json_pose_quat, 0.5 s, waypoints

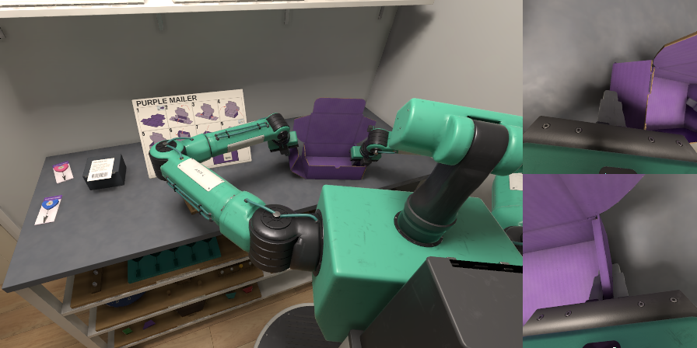R 663 -96 20, 47 5 -88, 10 -100 0, 9. L 630 206 71, 45 -26 -86, 5 -95 31, 0. Base. Camera -259 271 747, 74 3 -67, 8 -100 4
{"right": {"position": [0.663, -0.096, 0.020], "rotation": [0.013, -0.969, -0.046, -0.242], "gripper": 0.009}, "left": {"position": [0.630, 0.206, 0.071], "rotation": [0.147, 0.962, 0.061, 0.223], "gripper": 0.000}, "base": [0.000, 0.000, 0.000]}

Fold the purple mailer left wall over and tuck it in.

{"right": {"position": [0.665, -0.096, 0.011], "rotation": [0.016, -0.965, -0.046, -0.258], "gripper": 0.000}, "left": {"position": [0.636, 0.162, 0.091], "rotation": [0.161, 0.953, 0.089, 0.242], "gripper": 0.052}}
